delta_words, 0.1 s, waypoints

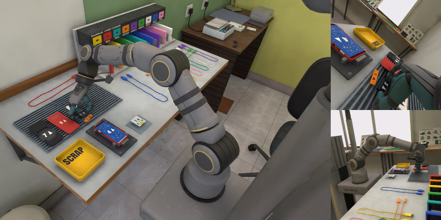R -239 576 570, 10 99 -6, -56 0 -83, 26, tips 14 13 91, 14 64 92, 6 38 53. Base. Camera 586, 7 67 74, 99 -11 0

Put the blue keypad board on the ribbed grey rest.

R up 1 tipaway 0 open 6t499496499i499505499m500499509 B500500500
